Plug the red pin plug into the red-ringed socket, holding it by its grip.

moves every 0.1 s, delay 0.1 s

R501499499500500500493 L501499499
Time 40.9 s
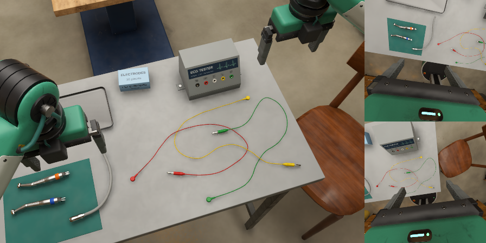C562 R557645368500600501596500529110e632628329 L449644309501600500596499529110e410629233

R495503494502497501500e501498500
R486508486504491502487e505492500
R479514478506486502500e507487500
R474518474506484503492e506484500
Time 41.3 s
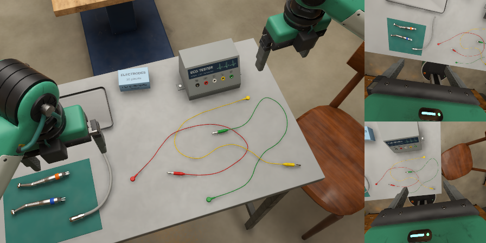C562 R553647365498600504593500537096e634627329 L449644309501600500596499529110e410629233

R473521473506484504500e502491500
R473523472506484504493e498505500
R473526471506483504500e494515500
R472527471506483505493e491518500
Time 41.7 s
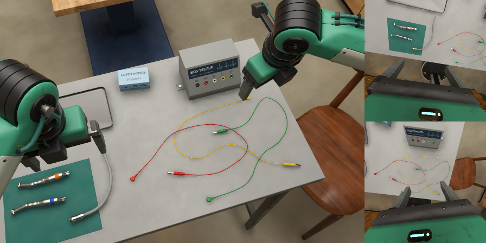C562 R541657353492599513581499559081e635624329 L449644309501600500596499529110e410628233

R473527472505483506500e493520499
R473527472505483506492e491519499
R474528473505483506500
R475529473504483506493
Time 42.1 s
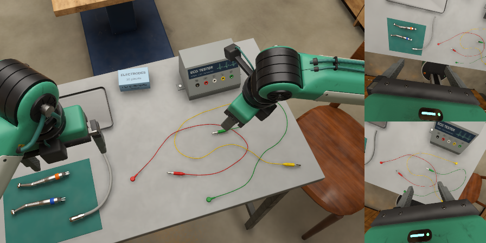C562 R528671340479596517561499579066e631633329 L449644309501600500596499529110e410629233

R476529475504484507500
R476529476504484507493
R478529478503483507500
R479528480503483507492
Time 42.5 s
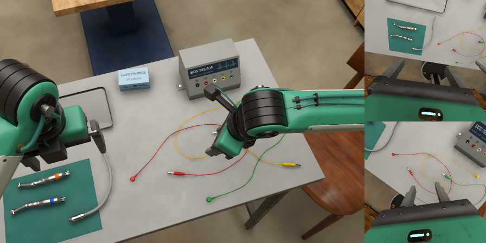C562 R517684330466593515540500592052e628643327 L449644309501600500596499529110e410629233

R480527483503483508500
R481525486502484508500
R485523489501486507500
R488518492501488506500
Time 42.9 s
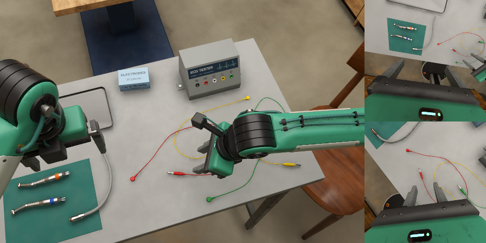C562 R509694325455589509520500598044e627650325 L449644309501600500596499529110e410629233

R491514495501492504500
R493512497e494505498
R495509499
R498504500
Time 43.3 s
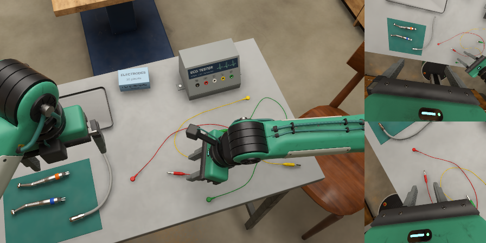C562 R505700323450587505511500599044e625654324 L449644309501600500596499529110e410629233

R500501499
hold
R501499499500499500500
hold
hold
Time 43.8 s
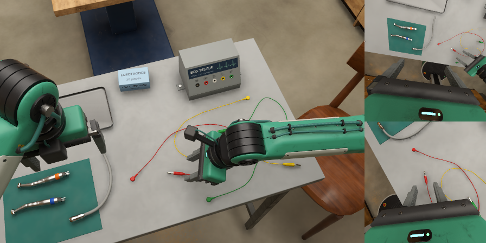C562 R504701323450587505510500600044e625655324 L449644309501600500596499529110e410629233

hold
hold
R502499499
R503498499
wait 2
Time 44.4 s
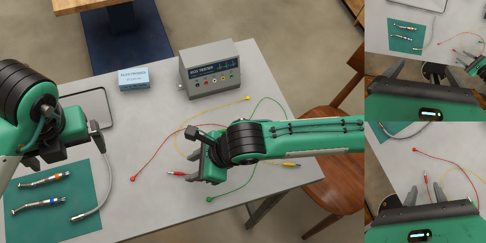C562 R505701323450587505510500600044e625655324 L449644309501600500596499529110e410629233

R500501499500500500475
R493511501
R487521502
R487522502500499500500
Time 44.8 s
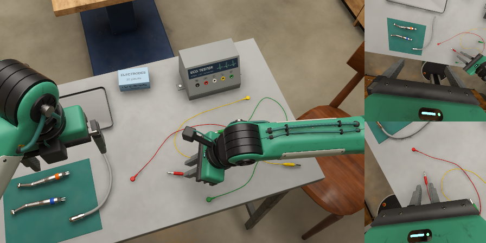C562 R503704323451587505510500600019e624656323 L449644309501600500596499529110e410629233

R491517501
R496513500
R498509499
R500504500
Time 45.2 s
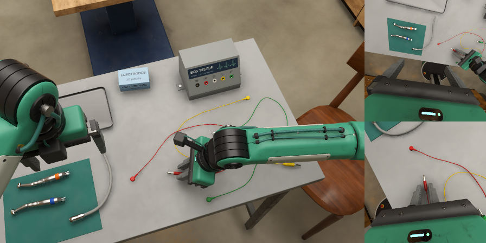C562 R499712324451587504509500600019e619660322 L449644309501600500596499529110e410629233

R500501500
hold
R501499499
R502499499500500500481
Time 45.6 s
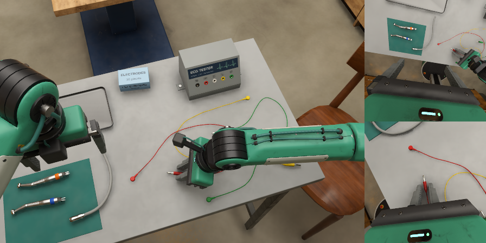C562 R498713324450587504509500600019e618660321 L449644309501600500596499529110e410629233

hold
hold
hold
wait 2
R502491501499503499500
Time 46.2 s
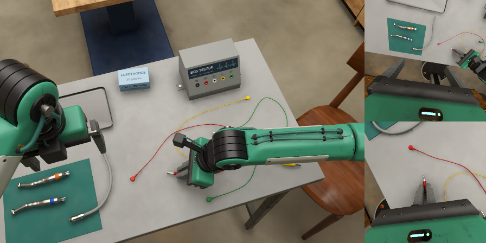C562 R499713324451587504509500600008e619660321 L449644309501600500596499529110e410629233

R503484503498507498500
R505480506497511496500
R508481508496515495500
R510481512495517494500e495486506
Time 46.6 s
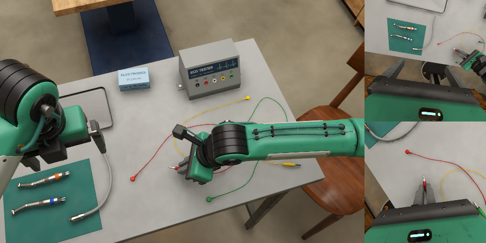C562 R500706327456589508524504597008e617657323 L449644309501600500596499529110e410629233

R511482516494517494500
R513483519493517495500
R515484521493517496500
R516485523493517496500
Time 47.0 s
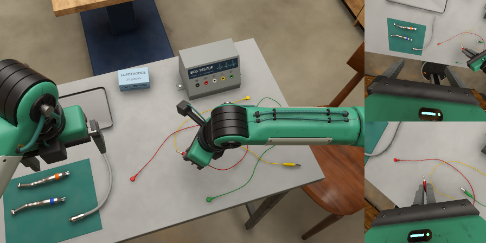C562 R505699333464593509546509589008e617653325 L449644309501600500596499529110e410629233

R517486524493517496500
R517487526493517496500
R517489527493517497500
R517490528492516498500
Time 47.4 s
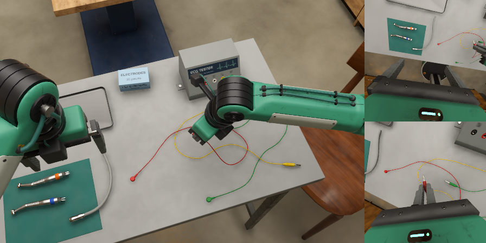C562 R512693346472596506569515571008e618649326 L449644309501600500596499529110e410629233

R516491529492517499500
R515493529493517499500e500493502
R514494529493517500500e499493502
R513496529492517500500
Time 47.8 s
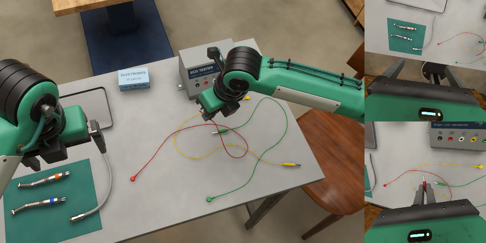C562 R517691357475597502583520552008e619647327 L449644309501600500596499529110e410629233

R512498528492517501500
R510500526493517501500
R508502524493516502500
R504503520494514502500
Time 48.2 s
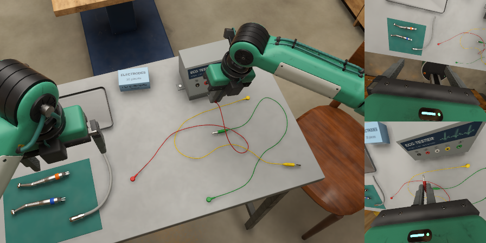C562 R521691369474596497593526527008e618646327 L449644309501600500596499529110e410629233

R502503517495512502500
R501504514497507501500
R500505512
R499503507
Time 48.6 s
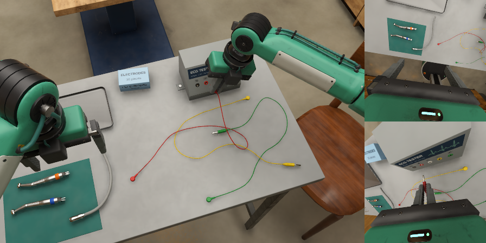C562 R522693377471595494595530512008e615646327 L449644309501600500596499529110e410629233

R500501503
hold
hold
hold
R500503500
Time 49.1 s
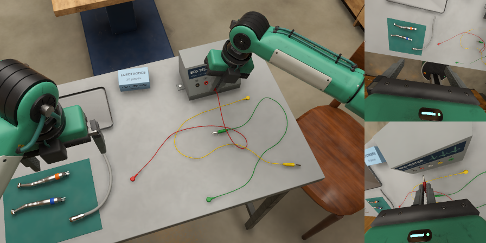C562 R521693378471596495595530512008e613646326 L449644309501600500596499529110e410629233

R498507501
R497508502
R498506504
R499503504
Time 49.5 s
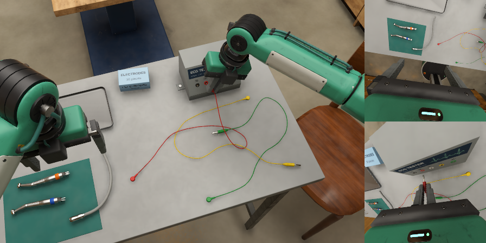C562 R520696379471596495595530512008e611647326 L449644309501600500596499529110e410629233

R500501502
R501500501
hold
R501499500
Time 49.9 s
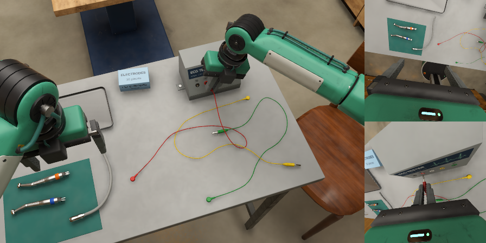C562 R520697381471596495595530512008e609647326 L449644309501600500596499529110e410629233

hold
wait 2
R501500500
R500501501
R499502503
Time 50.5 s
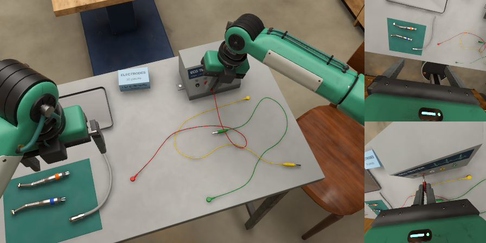C562 R519697381471596495595530512008e609647326 L449644309501600500596499529110e410629233

R499503505
R499503507
R498504508
R498505509
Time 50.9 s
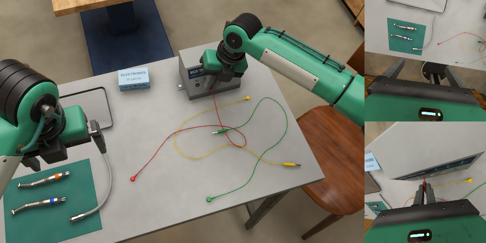C562 R519699383471596494595529512008e604646325 L449644308501600500596499529110e410629233

R498505508
hold
hold
R501500500
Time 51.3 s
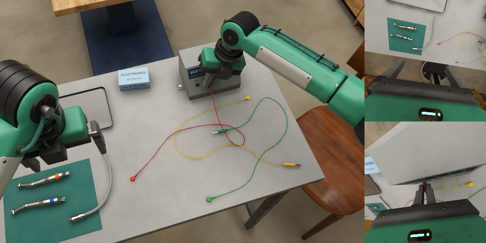C562 R518700385471596494595529512008e601646325 L449644308501600501596499529110e410629233

R501499498
R501498497
R501498497
hold
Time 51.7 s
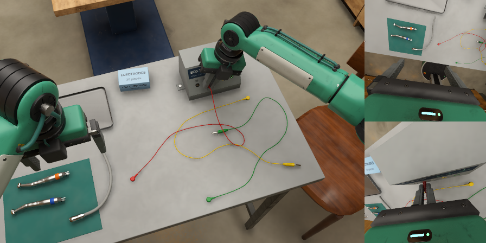C562 R518700385471596495595529512008e603646325 L449644309501600500596499530110e410629233

hold
R501499499
R500499500
hold
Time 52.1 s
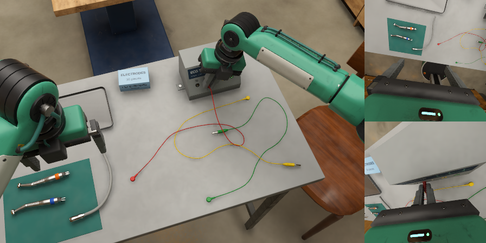C562 R518700385471596495595529512008e603646325 L449644309501600500596499529110e410629233

R500499500500500500522
hold
hold
R502499499
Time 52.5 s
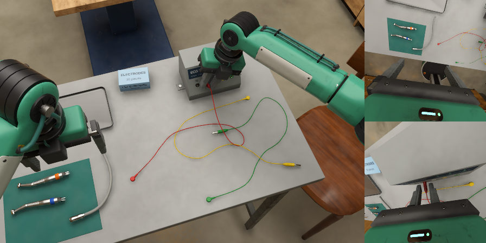C562 R518700385471596494595529512030e602646325 L449644309501600500596499529110e410629233

R503497498
R506488497
R508477495e511491504
R511465491e518486506
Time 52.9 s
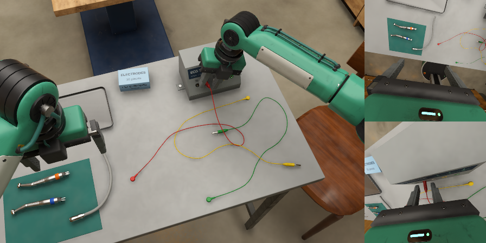C562 R518699385471596495595529512030e604646325 L449644309501600500596499529110e410629233

R513458486500500501540
R512454482500500501540
R509455479500500500540
R505463478499500500540
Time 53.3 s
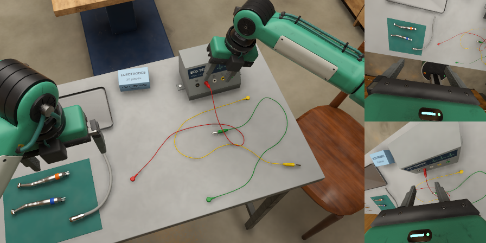C562 R523682380470595495595530512062e614641328 L449644309501600500596499529110e410629233

R502473481499500500530
R501485488
R500494495
hold
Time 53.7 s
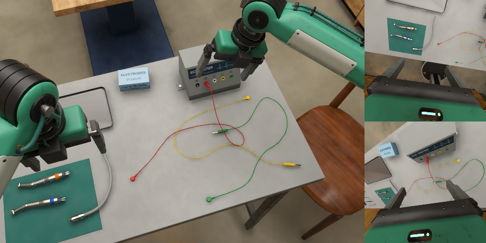C562 R524671373471595495595530512110e619637329 L449644309501600500596499529110e410629233

hold
hold
hold
hold
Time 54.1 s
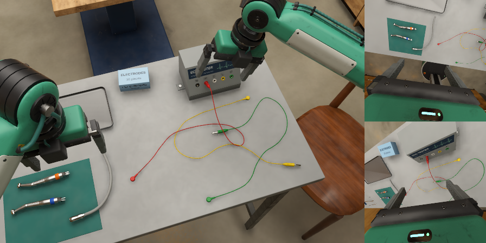C562 R524670373471595495595530512110e618637329 L449644309501600500596499529110e410629233

hold
hold
hold
hold
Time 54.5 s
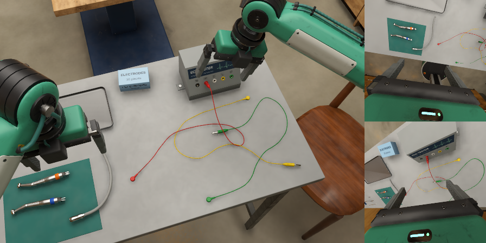C562 R524671373471595495595530512110e618637329 L449644309501600500596499529110e410629233

hold
hold
hold
hold
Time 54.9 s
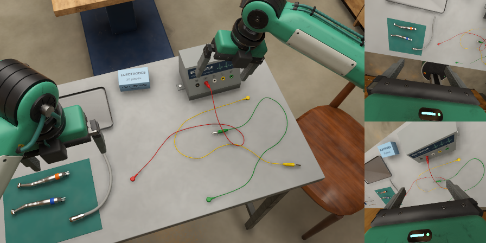C562 R524671373471595495595530512110e618637329 L449644309501600500596499529110e410629233

done
